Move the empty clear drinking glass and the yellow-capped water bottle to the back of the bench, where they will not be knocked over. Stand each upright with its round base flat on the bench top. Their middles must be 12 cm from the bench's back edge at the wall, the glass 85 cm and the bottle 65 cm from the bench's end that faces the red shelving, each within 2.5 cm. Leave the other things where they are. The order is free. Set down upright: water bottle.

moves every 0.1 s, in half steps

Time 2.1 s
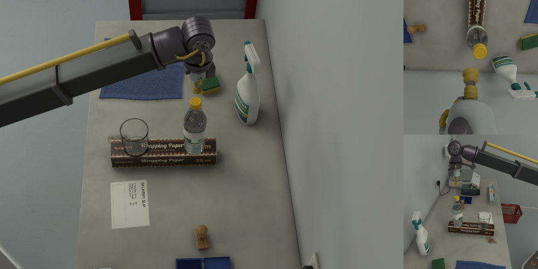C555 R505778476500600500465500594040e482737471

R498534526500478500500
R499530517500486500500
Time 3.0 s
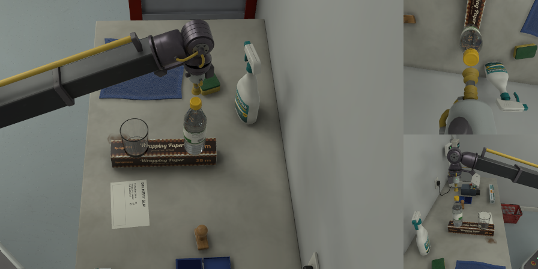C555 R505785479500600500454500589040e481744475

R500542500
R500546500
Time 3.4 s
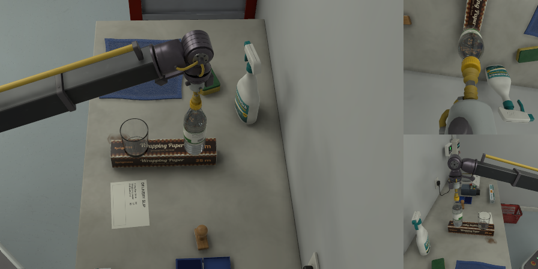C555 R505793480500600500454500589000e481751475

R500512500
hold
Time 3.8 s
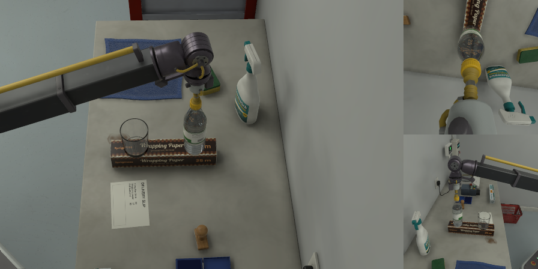C555 R505794480501600500454500589000e481752475

hold
R500496500
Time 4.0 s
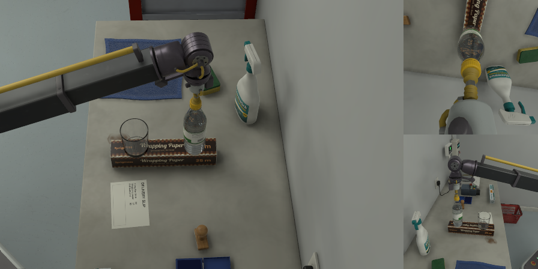C555 R505794480501600500454500589000e481752475

R500488500
R499472498
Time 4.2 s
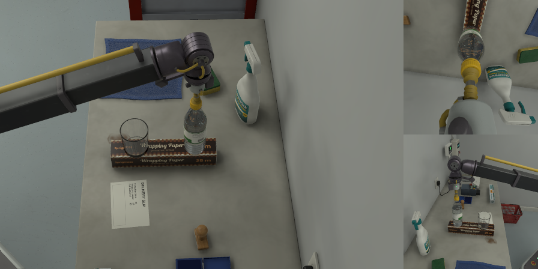C555 R505794480500600500454500589000e481752475

R497460499
R497462499
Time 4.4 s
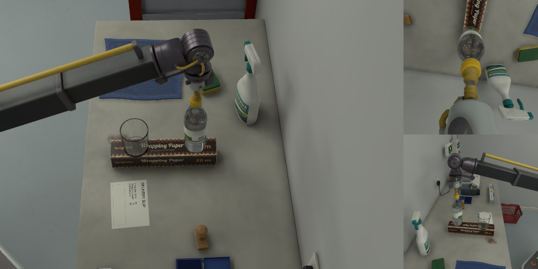C555 R505790479500600500454500589000e481749474

R498470501
R498482501
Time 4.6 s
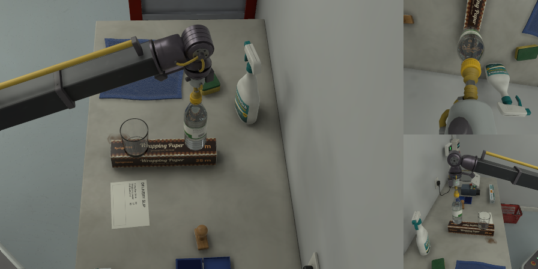C555 R505788479500600500454500589000e481746474

hold
hold
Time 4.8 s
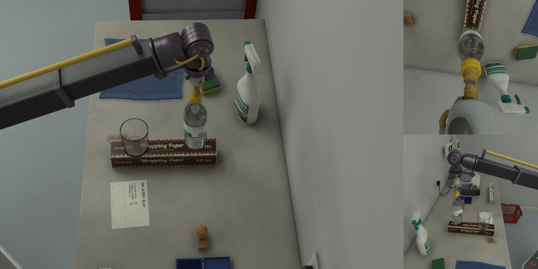C555 R505787480500600500454500589000e481745475

R510498497501496502500
R522496491500490500500
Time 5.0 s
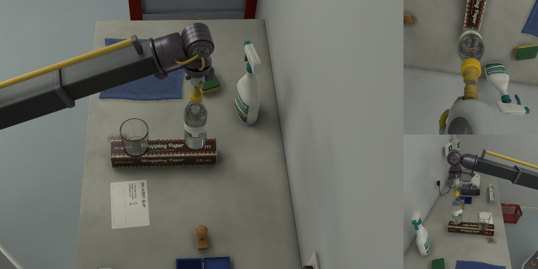C555 R506787479500600500454500589000e482746474

R545498484500484500500
R562498478500476500500
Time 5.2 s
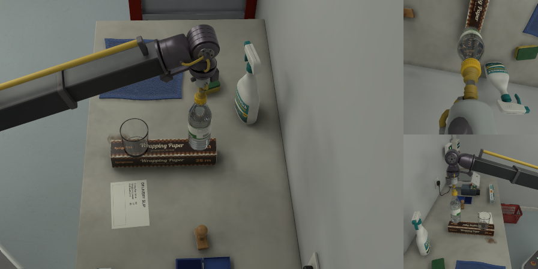C555 R510787478500600500449500586000e486745473

R581496472500470500500
R596498466500464500500
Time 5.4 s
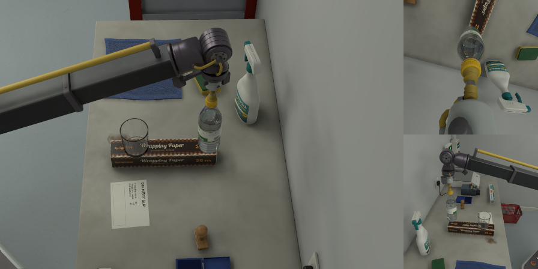C555 R518787475500600500440500580000e494745471

R604506463500460500500
R604518463500460500500
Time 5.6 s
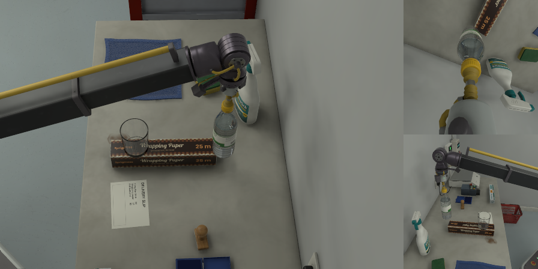C555 R528788472500600500430500571000e505745468

R588540468500466500500
R571558473500472500500
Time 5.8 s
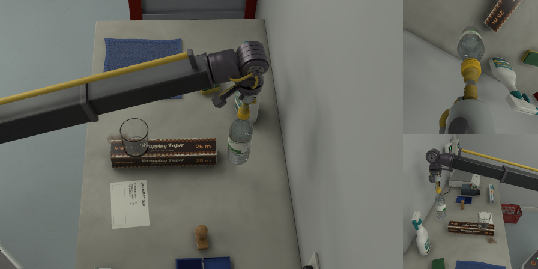C555 R538791468500600500421500562000e514749465

R545572484499482498500
R525574492499490498500
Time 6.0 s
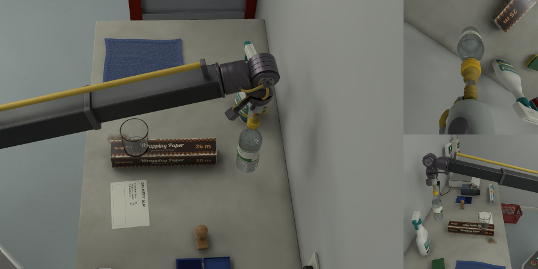C555 R544799466500600500417500556000e519755463

R509560495500496500500
R501540497
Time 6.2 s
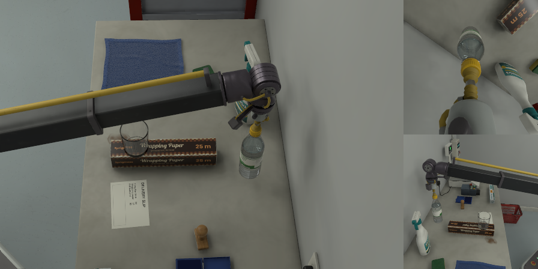C555 R545806466500600500416500554000e521762463

R497524499
R496516501
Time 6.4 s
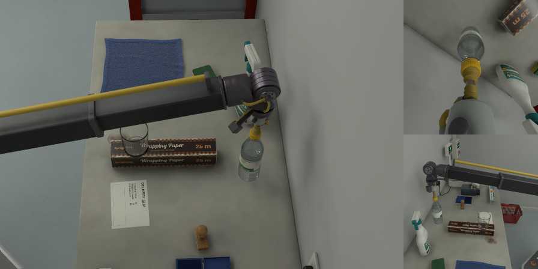C555 R545809466500600500416500554000e521764462

R498508501
hold
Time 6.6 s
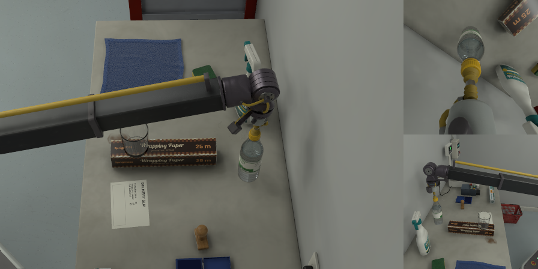C555 R545809466500600500416500554000e520765463

hold
R500506500500500500530
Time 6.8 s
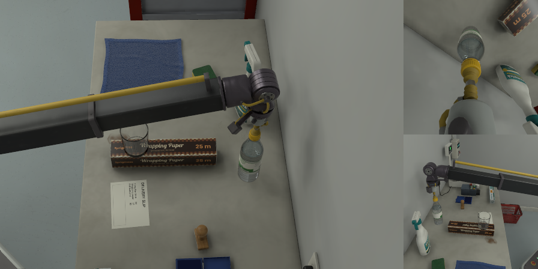C555 R545809466500600500416500554000e521765463

hold
hold
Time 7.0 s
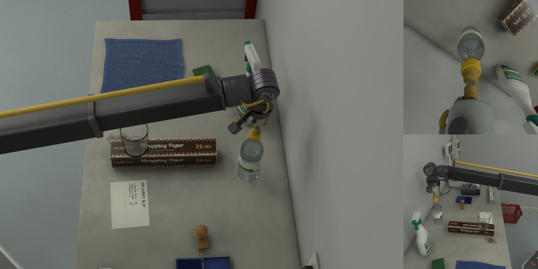C555 R545809466500600500416500554000e521765463

hold
hold
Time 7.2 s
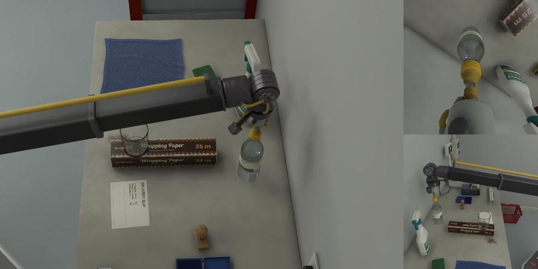C555 R545810466500600500416500554040e520766463

hold
hold
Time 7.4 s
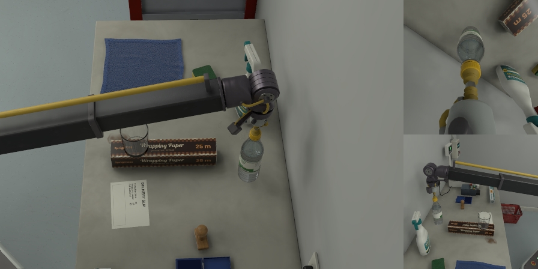C555 R545810466500600500416500554040e520766463

hold
R499494498
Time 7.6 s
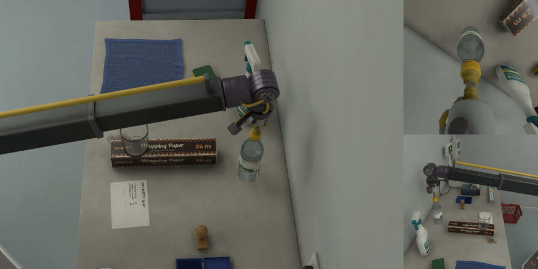C555 R545810466500600500416500554040e520766463

R499482498
R492468502498498501500
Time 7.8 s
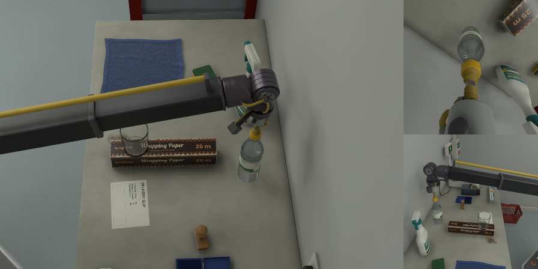C555 R545809466500600500416500554040e520764462

R479456507495496504500
R455462516490490507500
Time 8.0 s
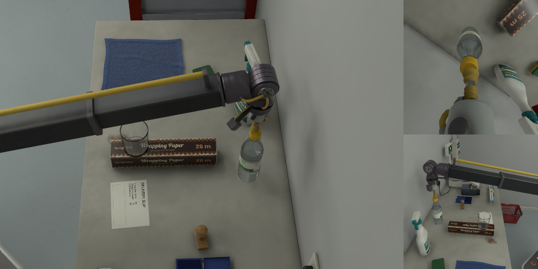C555 R543805466499600499415500553040e519761464

R428480525482484510500
R405500532476480512500
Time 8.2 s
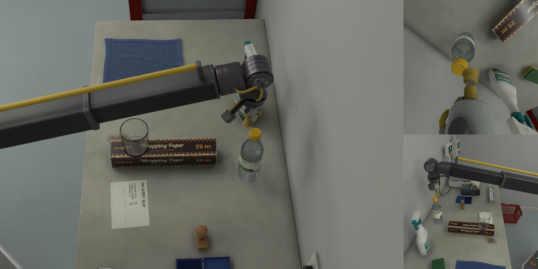C555 R537802469496600493413500549040e514759468

R394510535473478513500
R390516537473478513500
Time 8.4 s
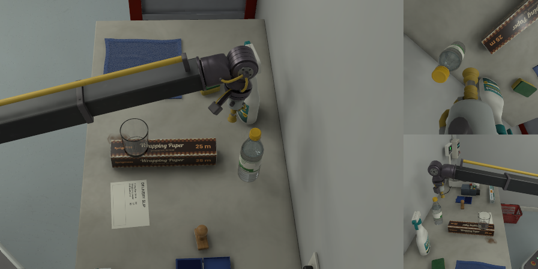C555 R526803472493598484409500542040e506760475

R390518537473478513500
R390518537472478511500
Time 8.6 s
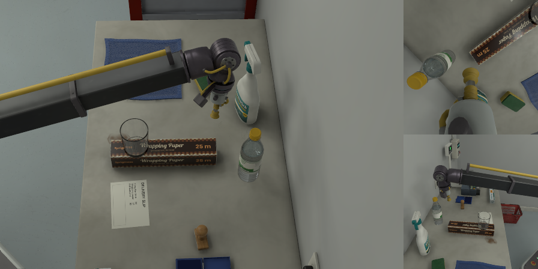C555 R518804475491597476407500537040e496763483

R392516536469476510500
R390516537469476508500
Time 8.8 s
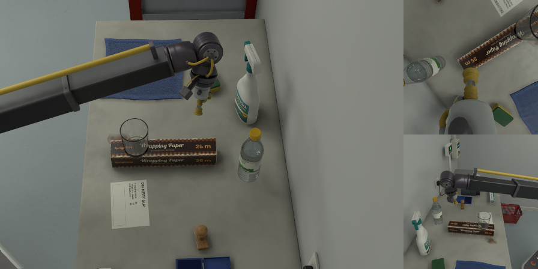C555 R504807479490592463404500527040e485766491

R390516537471476507500
R392516536470478505500
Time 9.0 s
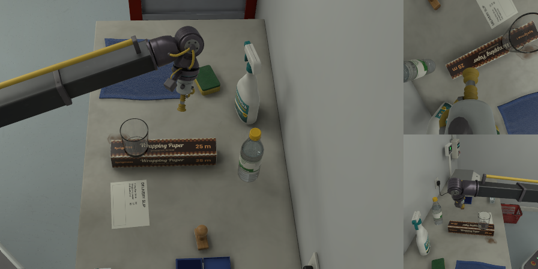C555 R493808483491588453402500519040e474770498

R392516536470478505500
R394518535470478503500
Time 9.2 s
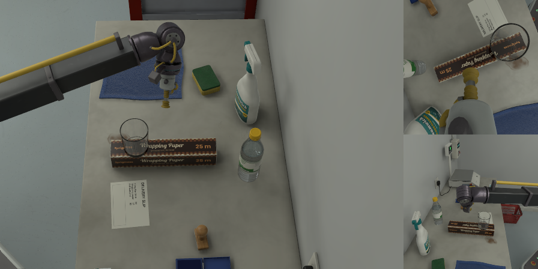C555 R482810487494582443401500511040e462774505

R399518532469476501500
R410518528469476501500
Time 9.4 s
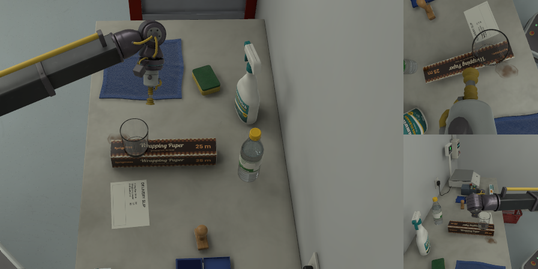C555 R471812490499575434400500502040e449779512

R426520523468476499500
R441522519468476498500
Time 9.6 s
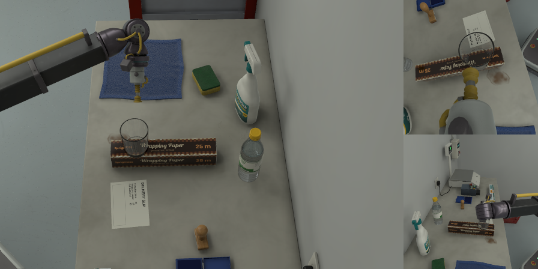C555 R463814493505567426400500494040e439784517

R452522513467476496500
R461524508469476495500
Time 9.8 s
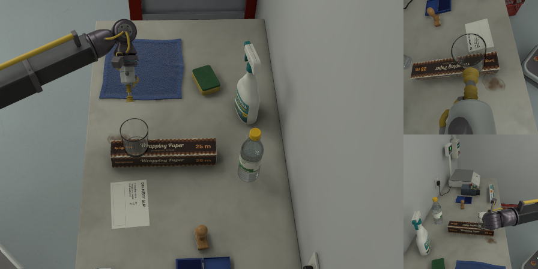C555 R458816494512558420401500485040e431790521

R468524506471476494500
R474524504470476493500
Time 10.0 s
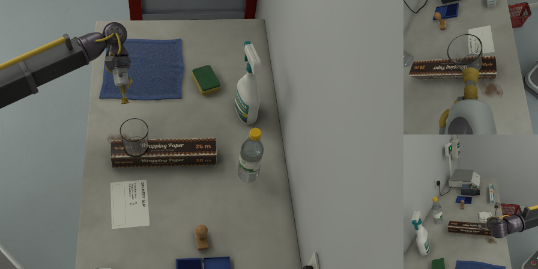C555 R455819495520549415403500477040e424796523

R479524500470476491500
R485526498469476489500
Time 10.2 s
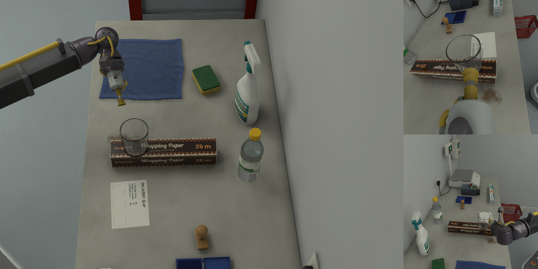C555 R453820495527542413404500471040e418802524

R489524497469476489500
R492524496471476488500
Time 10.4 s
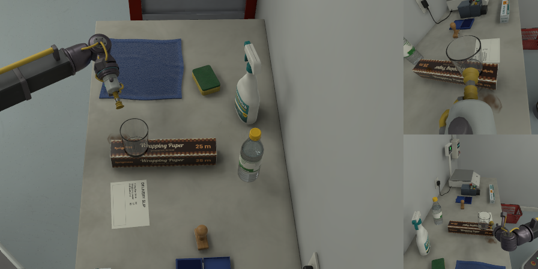C555 R451824495538528412408500461040e413809523

R496526495472476486500
R498524494474478485500
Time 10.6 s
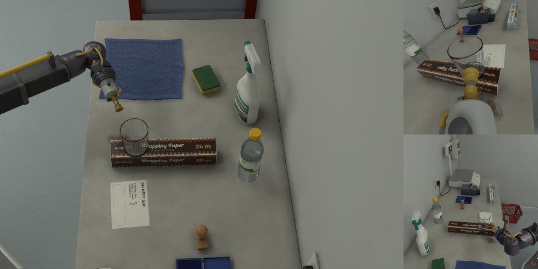C555 R451826495546518413412500453040e408816522

R500522494477480486500
R501518496482484489500
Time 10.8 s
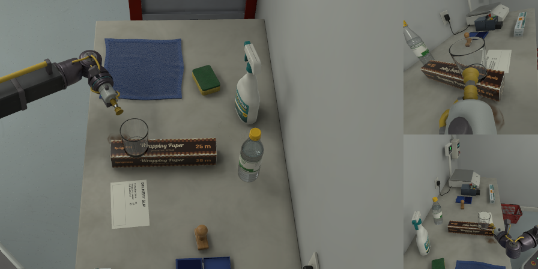C555 R451829494553508416415500447040e405822520

R501512496487488492500
R501508497492492496500
